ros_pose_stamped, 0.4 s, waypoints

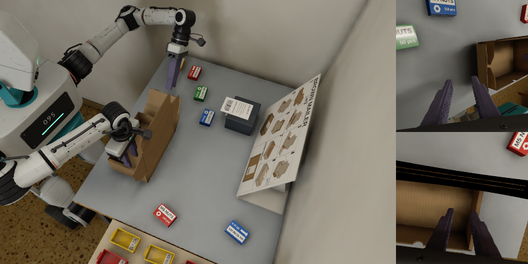R 417 51 84, 1 -1 -100, 12 -99 1, 34. L 372 391 106, 7 -58 -81, 15 -80 58, 38. Base. Camera 823 -247 1010, -24 47 -85, 87 49 3
right_pose: {position: {x: 0.4173, y: 0.0510, z: 0.0839}, orientation: {x: 0.998, y: 0.058, z: 0.003, w: 0.007}}
right_gripper: {position: 0.0339}
left_pose: {position: {x: 0.3716, y: 0.3910, z: 0.1062}, orientation: {x: 0.949, y: 0.083, z: 0.012, w: 0.305}}
left_gripper: {position: 0.0378}
base: {forward: 0.0000, left: 0.0000, turn_left: 0.000}

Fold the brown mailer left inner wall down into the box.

right_pose: {position: {x: 0.4181, y: 0.0512, z: 0.0725}, orientation: {x: 0.998, y: 0.059, z: -0.001, w: 0.000}}
right_gripper: {position: 0.0337}
left_pose: {position: {x: 0.3758, y: 0.3907, z: 0.0919}, orientation: {x: 0.950, y: 0.053, z: 0.018, w: 0.307}}
base: {forward: -0.0001, left: 0.0000, turn_left: 0.000}
